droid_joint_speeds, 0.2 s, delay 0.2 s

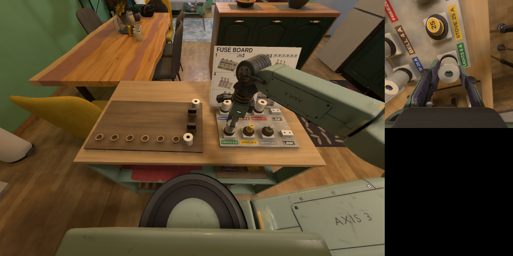R joints 90 109 -82 123 -70 86 -38, 579 -164 96, 0 0 -100, -96 29 0, 41. Torso joints 595. Base. Head 1 53. Camera 230 1 536, 60 1 -80, 1 -100 0

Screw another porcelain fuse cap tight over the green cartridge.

[0.02, 0.03, -0.01, -0.02, 0.05, -0.04, 2.08, 0.71, -0.006, 0.000, 0.000, 0.00, 0.00, 0.00]
